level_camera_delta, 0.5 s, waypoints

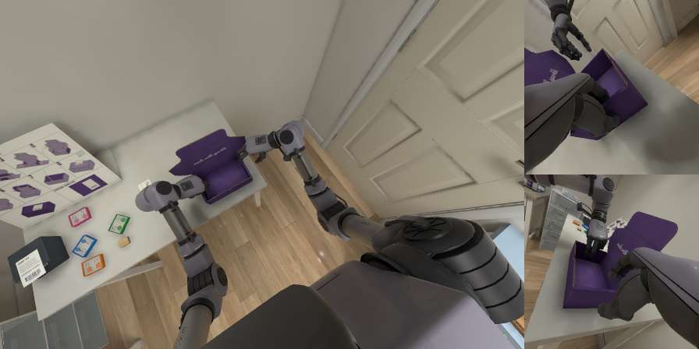R -53 677 288, -33 94 -14, -94 -34 -5, 52, tips 15 13 124, 24 80 125, 5 80 125, -11 40 66, -27 37 59. L -259 746 171, 0 99 14, -86 7 -50, 3, tips 15 -38 123, 21 -56 125, 5 -56 125, -12 -43 56, -27 -38 53. Base. Camera 1583, 0 95 32, 100 0 0

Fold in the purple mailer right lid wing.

R521485519460554527501t500500500i500500500m500500500r500500500l500501500 L501507495499499499497t504471485i499517493m500517491r500500499l500498498 B500500500
